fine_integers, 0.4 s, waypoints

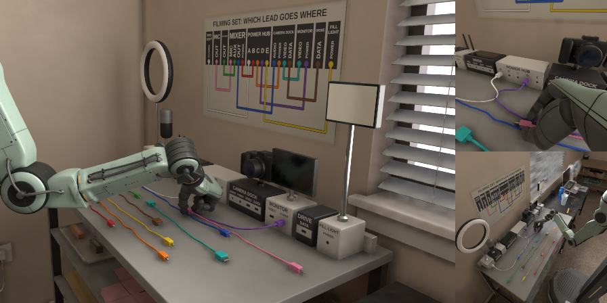R 600 -17 818, -14 50 -85, 97 22 -3, 6, tips 19 38 148, 21 74 150, 8 52 90, -13 48 79. Base. Camera 209 -1006 1217, 44 87 -22, 89 -45 3
59975,-1668,81848,-16653,-20750,-4362,630,1919,3773,14830,2101,7384,15003,783,5242,8962,-1342,4814,7947,0,0,0

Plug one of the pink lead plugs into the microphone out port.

59959,-1677,81741,-16665,-20741,-4340,0,2024,4691,14632,2201,6466,14715,783,5142,8562,-1342,4814,7547,2,0,0
